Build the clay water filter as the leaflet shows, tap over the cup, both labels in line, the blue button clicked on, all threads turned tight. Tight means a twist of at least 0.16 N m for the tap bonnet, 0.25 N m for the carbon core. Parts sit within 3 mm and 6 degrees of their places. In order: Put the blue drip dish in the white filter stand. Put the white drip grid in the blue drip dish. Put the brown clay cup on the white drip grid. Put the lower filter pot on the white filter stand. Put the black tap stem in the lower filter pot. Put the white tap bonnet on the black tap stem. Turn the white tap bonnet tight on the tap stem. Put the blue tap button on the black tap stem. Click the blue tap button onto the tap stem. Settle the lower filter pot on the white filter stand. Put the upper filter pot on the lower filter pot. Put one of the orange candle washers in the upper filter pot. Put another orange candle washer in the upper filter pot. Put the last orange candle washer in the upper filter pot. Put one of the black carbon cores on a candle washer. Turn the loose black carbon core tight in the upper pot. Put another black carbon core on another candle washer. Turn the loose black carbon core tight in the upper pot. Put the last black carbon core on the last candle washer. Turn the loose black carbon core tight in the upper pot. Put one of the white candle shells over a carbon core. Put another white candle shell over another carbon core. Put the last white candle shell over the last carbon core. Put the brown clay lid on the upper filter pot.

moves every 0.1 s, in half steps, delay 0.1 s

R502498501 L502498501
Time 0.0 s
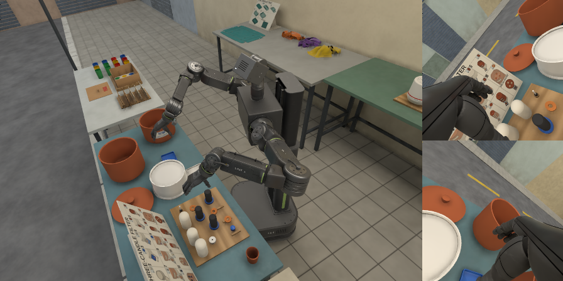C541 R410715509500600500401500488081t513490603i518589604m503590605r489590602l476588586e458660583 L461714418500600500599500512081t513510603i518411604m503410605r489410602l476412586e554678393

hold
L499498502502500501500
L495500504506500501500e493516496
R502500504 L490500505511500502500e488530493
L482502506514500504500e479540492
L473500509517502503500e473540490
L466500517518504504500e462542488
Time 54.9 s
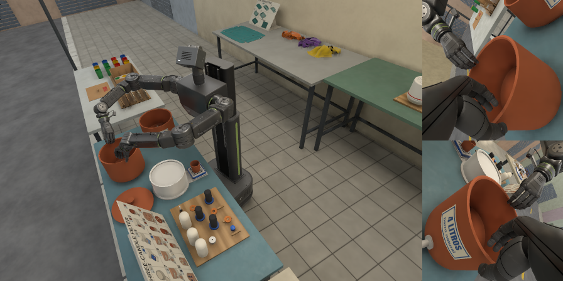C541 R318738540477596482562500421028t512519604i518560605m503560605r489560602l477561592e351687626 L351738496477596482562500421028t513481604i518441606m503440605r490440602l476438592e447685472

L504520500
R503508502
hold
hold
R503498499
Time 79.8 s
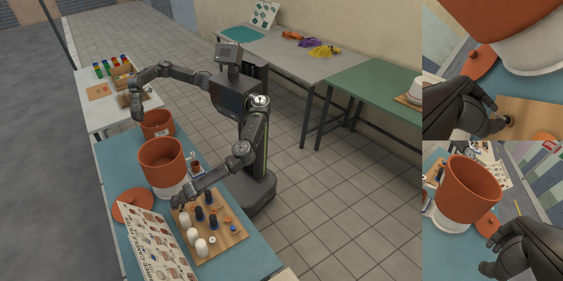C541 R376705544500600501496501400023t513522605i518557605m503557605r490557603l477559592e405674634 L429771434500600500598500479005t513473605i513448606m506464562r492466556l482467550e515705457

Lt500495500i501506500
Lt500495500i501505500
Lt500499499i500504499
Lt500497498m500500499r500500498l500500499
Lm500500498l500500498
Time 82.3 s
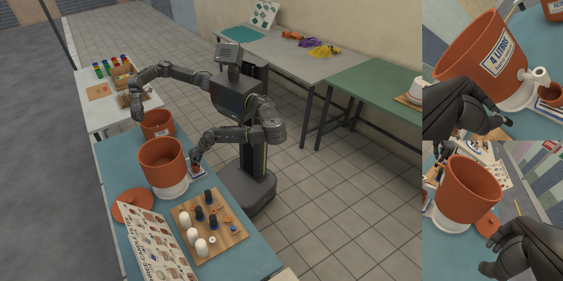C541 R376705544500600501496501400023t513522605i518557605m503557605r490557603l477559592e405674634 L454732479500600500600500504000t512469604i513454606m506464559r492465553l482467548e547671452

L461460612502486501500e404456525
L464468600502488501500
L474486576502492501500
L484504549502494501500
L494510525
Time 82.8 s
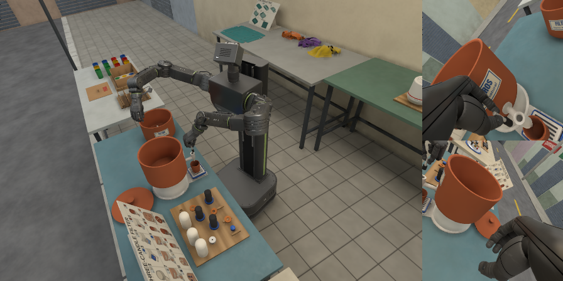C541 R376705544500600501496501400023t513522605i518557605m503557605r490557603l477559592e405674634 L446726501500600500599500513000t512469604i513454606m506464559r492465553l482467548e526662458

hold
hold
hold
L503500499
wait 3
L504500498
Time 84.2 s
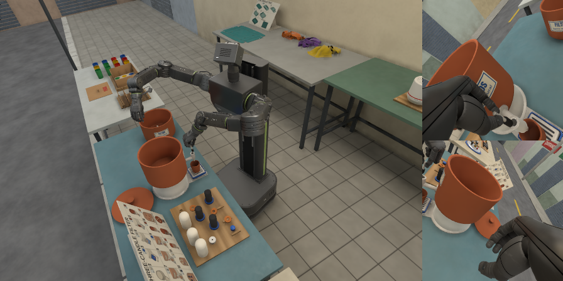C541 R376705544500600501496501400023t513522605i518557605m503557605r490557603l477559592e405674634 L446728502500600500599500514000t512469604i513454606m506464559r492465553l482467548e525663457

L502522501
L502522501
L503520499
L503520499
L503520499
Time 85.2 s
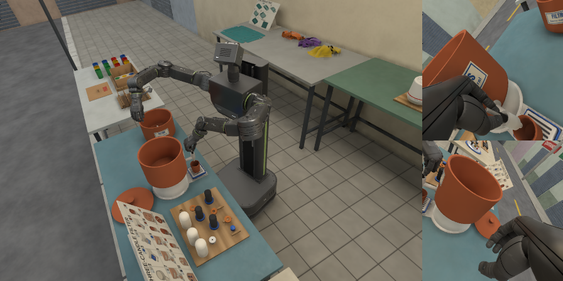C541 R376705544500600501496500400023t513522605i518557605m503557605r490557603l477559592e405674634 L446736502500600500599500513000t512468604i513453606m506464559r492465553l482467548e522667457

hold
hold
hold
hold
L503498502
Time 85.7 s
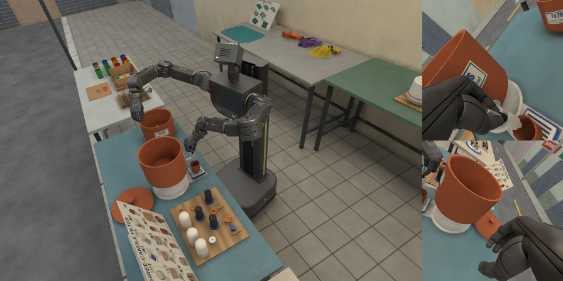C541 R376705544500600501496501400023t513522605i518557605m503557605r490557603l477559592e405674634 L446737502500600500599500513000t513469604i514454605m506464559r492465553l482466547e522667457

hold
hold
hold
L502502501
L502506501
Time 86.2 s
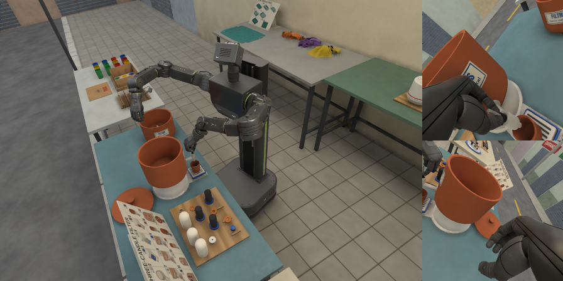C541 R376705544500600501496501400023t513522605i518557605m503557605r490557603l477559592e405674634 L446737502500600500599500513000t513469604i514454605m506464559r492465553l482466547e522667457

L503510499
L503510499
L503510499
L502508501
hold
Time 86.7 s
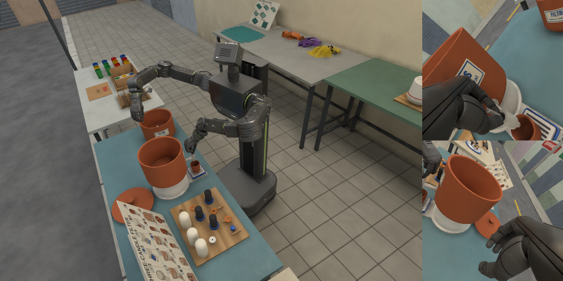C541 R376705544500600501496501400023t513522605i518557605m503557605r490557603l477559592e405674634 L446739502500600500599500513000t513469604i514454605m506464559r492465553l482466547e522669456

hold
L503500499
hold
hold
L503498499500498500500t501498500i500501500
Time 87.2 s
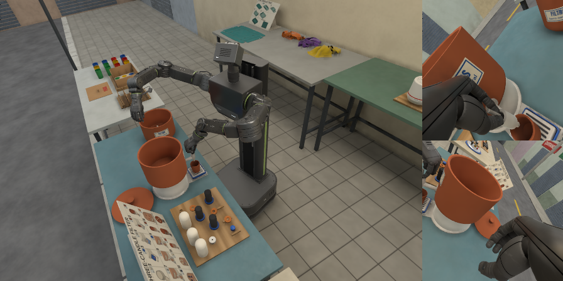C541 R376705544500600501496501400023t513522605i518557605m503557605r490557603l477559592e405674634 L446739502500600500599500513000t513469604i514454605m506464559r492465553l482466547e521669456

Lt499500500i500501500
Lt500501500i500499500
Lt500502500i500499500
Lt500503500i500497500
Lt500503500
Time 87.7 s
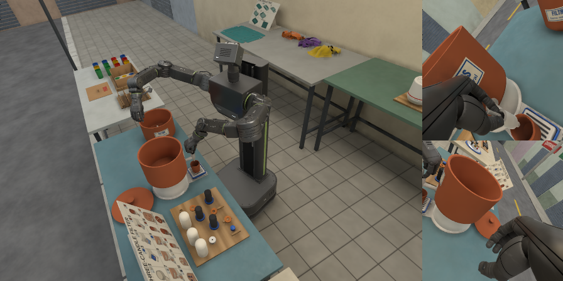C541 R376705544500600501496501400023t513522605i518557605m503557605r490557603l477559592e405674634 L446739502500600500599500514000t512471605i514453605m506464559r492465553l482466547e521669456

Lt500506500i499493500m500500501r500500501l500500501
L503494499m500500502
L506458499i499495500r500500502l500501502
L513424491500498500500m500500502
L535426467502488501500e562458499
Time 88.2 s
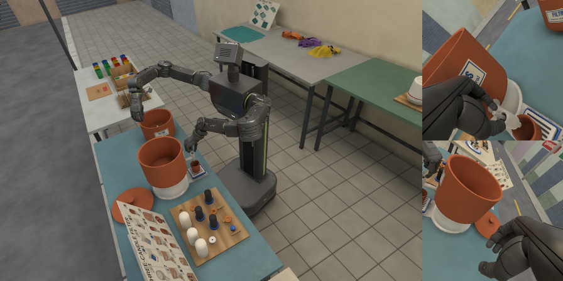C541 R376705544500600501496501400023t513522605i518557605m503557605r490557603l477559592e405674634 L446736502500600499599500514010t512477605i513445605m506464561r492465554l482467549e522668457

L559456440502476501500r500501501l501500501
L568502413500466500500
L562536397500462500500
L529554389501460498500
L498560386501462498500e520538487
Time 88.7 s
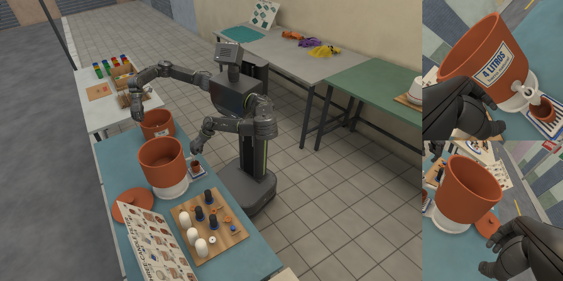C541 R376705544500600500496500400023t513522605i518557605m503557605r490557603l477559592e405674634 L456732487500600500595500533010t512477605i513445605m506464562r492466555l482467550e538666454

L475556393498464499500e491530492
L467548406498470499500e477524495
L474530439497480501500e478516498
L487514468
hold
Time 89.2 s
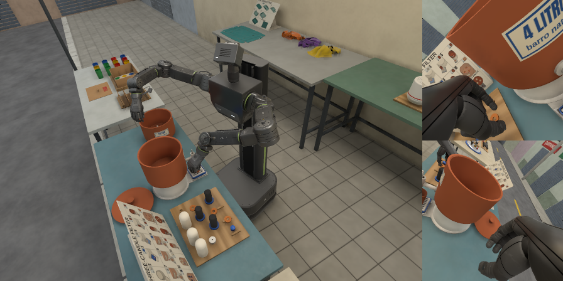C541 R376705544500600501496501400023t513522605i518557605m503557605r490557603l477559592e405674634 L452742468501600501585499552010t512477605i513445605m506464562r492466555l482467550e539673452

hold
L502500501
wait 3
L501500503
hold
hold
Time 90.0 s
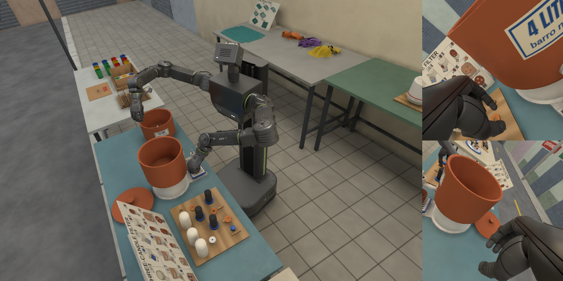C541 R376705544500600501496501400023t513522605i518557605m503557605r490557603l477559592e405674634 L452742467500600500585500553010t512477605i513445605m506464562r492466555l482467550e538673452

hold
Li500499500
Lt500503501i500494501m499500504
Lt500513502i500484502m499498518
Lt500525500i502475500m498481535
Lt500529498i505475499m498454538
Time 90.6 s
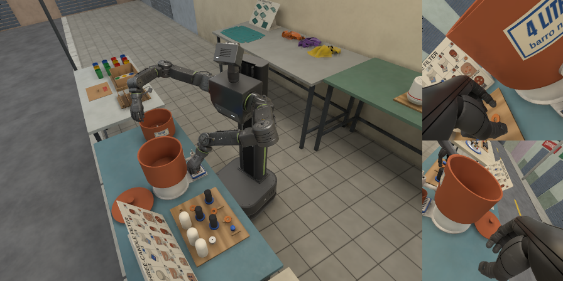C541 R376705544500600501496501400023t513522605i518557605m503557605r490557603l477559592e405674634 L451742467500600500585500553022t512484606i513434607m505464573r492466555l482467550e538673452

Lt500522497i505481497m500453525
Li505490498m502464508
Lm502483500
hold
hold
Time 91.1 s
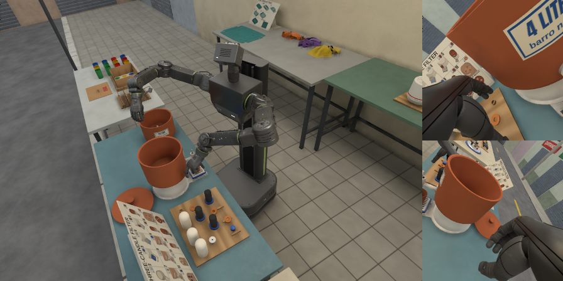C541 R376705544500600501496501400023t513522605i518557605m503557605r490557603l477559592e405674634 L451742467500600500585500553081t512510603i519411604m505412605r492466555l482467550e538673452

Rt499497501i500505501m500502501r500499499
Rt499487502i500515502m501510502r500490494l501495499
Rt499476501i501526501m501521502r501480480l504483491
Rt500473498i502526498m502528500r502478464l506475476
Rt500479497i502518497m502523499r502487461l504480464
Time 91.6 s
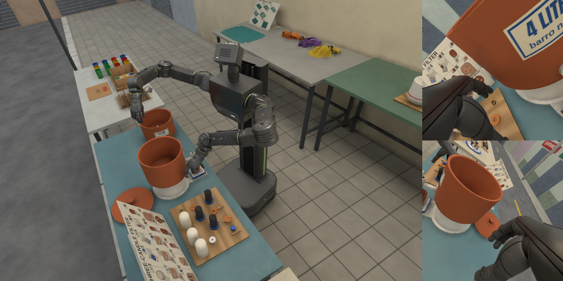C541 R376705544500600501496501400056t512505606i519577608m504571607r490541590l479547587e405674634 L451742467500600500585500553081t512510603i520411604m505410605r492466555l482467550e538673452

Rm501513498l501491471
Ri500503499l500499484
Rm500502499r500501497
hold
Rr500500499l500500498 Lm500501500
L508502476500496500500t500495501i500506501m500506500
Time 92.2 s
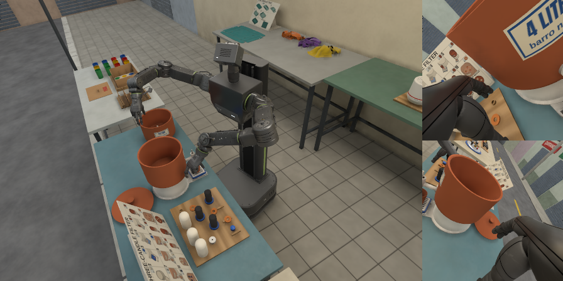C541 R376705544500600501496501400081t512490603i520589604m505590605r492534556l482532553e405674634 L451742467500600500585500553081t512510603i520411604m505410605r492466555l482467550e538673452

L516510440500492500500t500489501i500511501m500512500
Rl500500499 L526516401500490500500t500488501i500513501m500512500
L533522379500488500500t500488500i500511500m500512500e548516495
L536522371500486500500t500489500i500510500m500512500
L536522371500486500500t500497500i501500500m500502500
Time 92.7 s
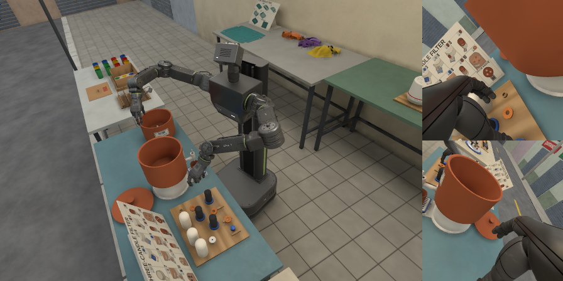C541 R376705544500600501496501400081t512489603i520589604m505590605r492534556l482533551e405674634 L455745451500600501582499558058t512496605i519426606m505425605r492466555l482467550e544675451

L534522370499486502500t501489500i500504500m500505499r500500498l500500499e531532496
L534524370499486502500t500496500m500503500r499500500l499500500e524534496
L534524370499484502500t500494500i500503500m500504500l500500499e512532496
L534522370498484499500t501487498i500507499m500509499r500499498l500500498
L534522370498486499500t500498500i500501500m500501500r500500501l501500500
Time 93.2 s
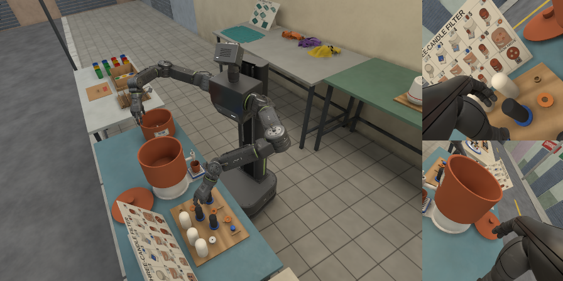C541 R376705544500600501496501400081t512489603i520589604m505590605r492533556l482533551e405674634 L463751421500600501575499567040t513485604i520432606m505434605r491466555l482467549e551682450

L533522372498486499500t500504500m500499500
L532534376497486501500
L530550384499486502500l500500501
L526568410
L515578441497494501500e455544500
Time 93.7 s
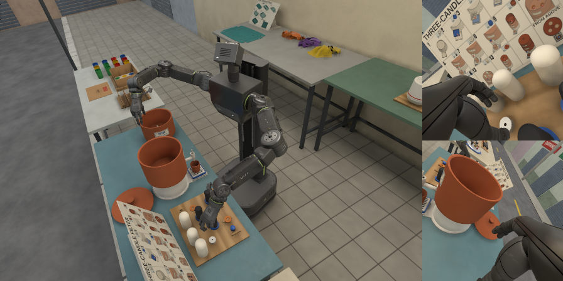C541 R376705544500600501496501400081t512489603i520589604m505590605r492533556l482533551e405674634 L469758398500600501568499573043t513489604i520432606m505433605r491466556l482467550e547687450

L509576470497496501500
L502562489
L501542498
hold
hold
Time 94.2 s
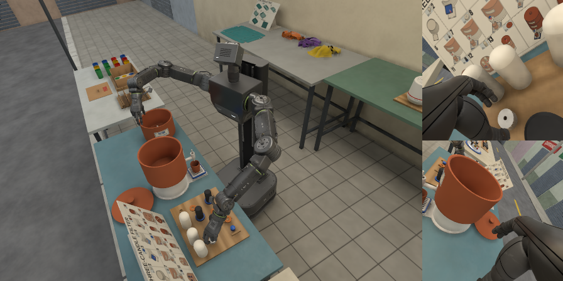C541 R376705544500600501496501400081t512489603i520589604m505590605r492533556l482533551e405674634 L470771392500600501567500574044t513489604i520432606m505433605r491466556l482467550e541695450

Lm500499500
hold
hold
hold
L501498503
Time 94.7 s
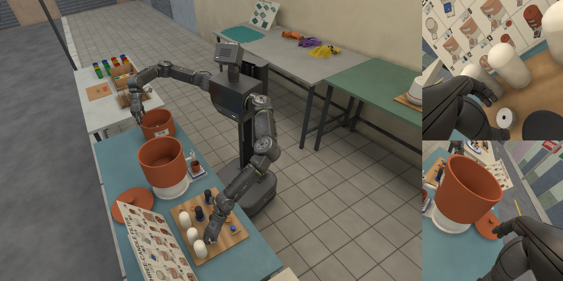C541 R376705544500600501496501400081t512489603i520589604m505590605r492533556l482533551e405674634 L470772392500600500567500574044t513489604i520432606m505432605r491466556l482467550e540695450

hold
hold
L501498503
L501500503
L499512502
L497524501
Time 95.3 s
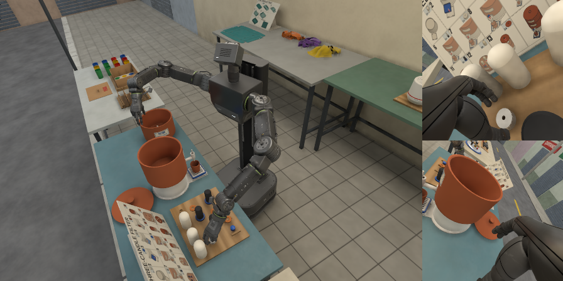C541 R376705544500600501496501400081t512489603i520589604m505590605r492533556l482533551e405674634 L470772392500600500567500574044t513489604i520432606m505432605r491466556l482467550e540695450

L499530502
L500528500
L501522503
L502514501
L501508503498502499500
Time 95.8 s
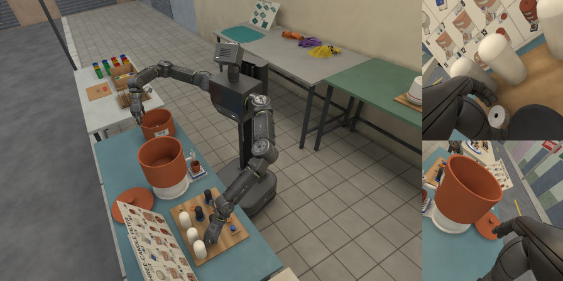C541 R376705544500600501496501400081t512489603i520589604m505590605r492533556l482533551e405674634 L470777392500600501567500574044t513489604i520432606m505432605r491466556l482467550e538699450

hold
hold
L502498501500500500500
hold
hold
Lt500499500i500501500
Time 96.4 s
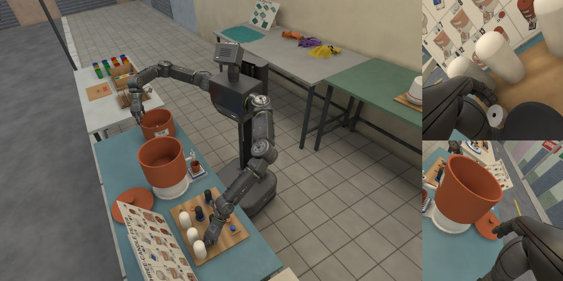C541 R376705544500600501496501400081t512489603i520589604m505590605r492533556l482533551e405674634 L470778392500600500567500574044t513489604i520432606m505432605r491466556l482467550e537700450

Lt500494500i500507500m500506500
Lt500489500i500511500m500511500
Lt500496500i500502500m500502500r500500499
Lt501490499i500504499m500504499r500500498l500500498
Lt500501500i500503500m500504500r500500499l501500500
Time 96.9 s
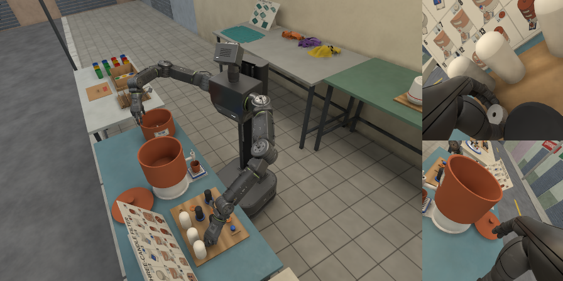C541 R376705544500600501496501400081t512489603i520589604m505590605r492533556l482533551e405674634 L470778392500600500567500574030t513482605i520439606m505438605r491466556l482467550e537700450

Lt500497499i500505499m500503499l501500500
Lt500493498i500506499m500504499r500499499l500500499
Lt501484496i499506498m500505498r500500497l500500498
L502474504
L502434508i499507499m500506499r500500498l501500498
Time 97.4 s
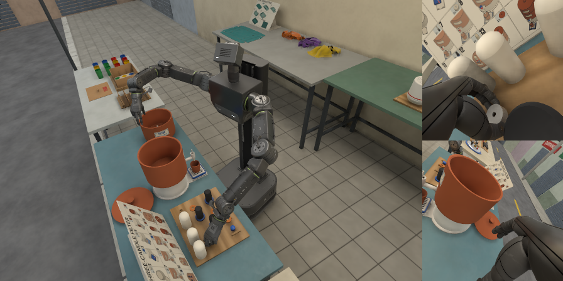C541 R376705544500600501496501400081t512489603i520589604m505590605r492533556l482533551e405674634 L470778392500600500567500574025t513479604i520442605m505441605r491466553l482467548e537700450

L498400522r500500498l501499498e533438492
L491384541i499508498m500507498r500500498e542428498
L487384563r500500498l500500498e542428500
L482390578e538436503
L479394586r500500498l500500498e536444506
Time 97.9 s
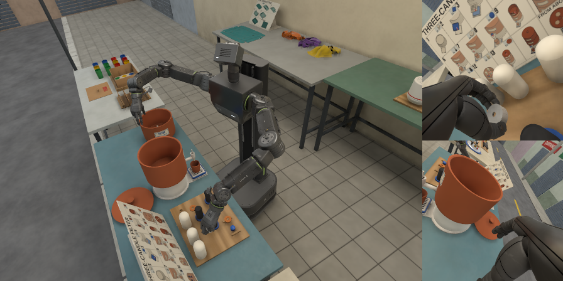C541 R376705544500600501496501400081t512489603i520589604m505590605r492533556l482533551e405674634 L468758399500600500567500574025t513479604i520443605m505441605r492466550l482467545e544688450

L480396589e526448507
L480396589
L479398591
L479398591r500499499l500499499
L479398591
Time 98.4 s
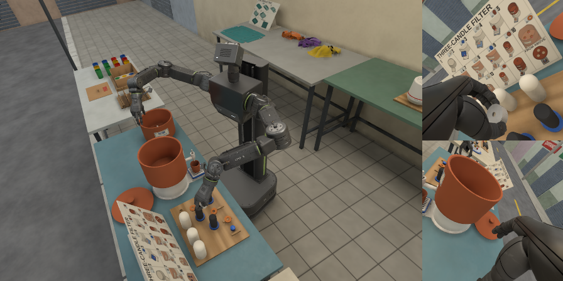C541 R376705544500600501496501400081t512489603i520589604m505590605r492533556l482533551e405674634 L463737417500600500567500574025t513479604i520443605m505441605r492466549l482466544e551677451

L479396591e493448512
L479398591
L479402586
L482412578r500499499l500499500
L487434558
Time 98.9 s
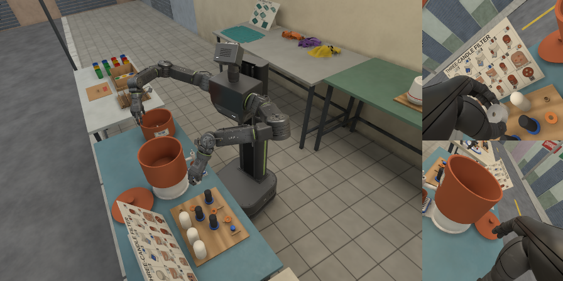C541 R376705544500600501496501400081t512489603i520589604m505590605r492533556l482533551e405674634 L459716435500600500567500574025t513479604i520443605m505441605r492466548l482465543e551667453

L493462534
L499484513
hold
hold
hold
hold
